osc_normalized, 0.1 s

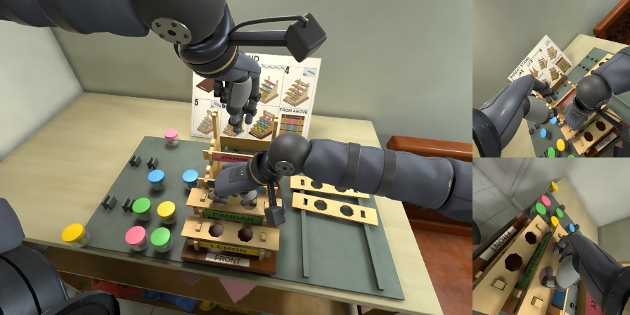R 407 150 902, 18 1 -98, -25 97 -4, 17, tips 17 24 107, 17 68 108, 6 45 63, -10 43 56, -22 42 51. L 418 141 1140, 0 1 -100, -100 0 0, 13, tips 14 -33 124, 24 -61 125, 6 -61 125, -10 -40 66, -22 -39 59. Base. Head 22 46. Camera 124 30 1376, 64 26 -72, 38 -93 0

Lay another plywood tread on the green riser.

[0.000, 0.000, 0.000, 0.000, 0.000, 0.000, 0.95, -0.003, -0.006, 0.000, 0.000, 0.000, 0.000, 0.000, 0.000, 0.000, 0.000, 0.000, 0.000, 0.000, 0.000, 0.000, 0.000, 0.000, 0.000, 0.000, 0.000, 0.000, 0.73, 0.000, 0.000, 0.000, 0.000, 0.000, 0.000, 0.000, 0.000, 0.000, 0.000, 0.000, 0.000, 0.000, 0.000, 0.000, 0.000, 0.000, 0.000, 0.000, 0.000]
